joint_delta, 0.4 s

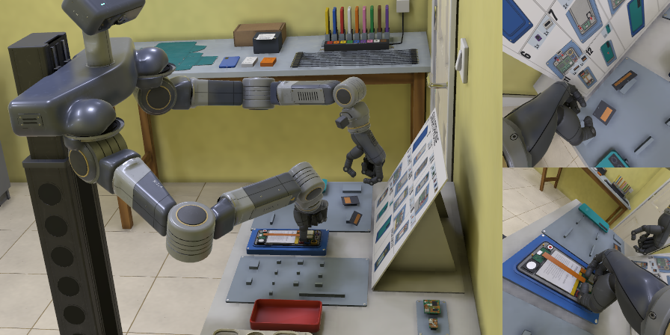R joints 31 72 -87 77 104 -64 -54, 492 -27 15, -3 4 -100, -2 100 5, 5, tips 17 31 106, 19 58 108, 6 43 69, -10 41 61, -22 40 55. L joints 28 79 -73 56 71 -83 11, 613 196 59, -38 6 -92, -89 24 39, 11, tips 18 -28 107, 18 -65 108, 6 -44 74, -10 -40 66, -21 -39 60. Torso joints 494. Base. Camera 700 -1602 895, -19 90 -40, 98 17 -8

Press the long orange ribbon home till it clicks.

R500506505504502495506501t500500501i500501500m500500500r500500500l500500500 L500500500500500500500501t500500500i500500500m500500501r500500499l500500500 B500500500
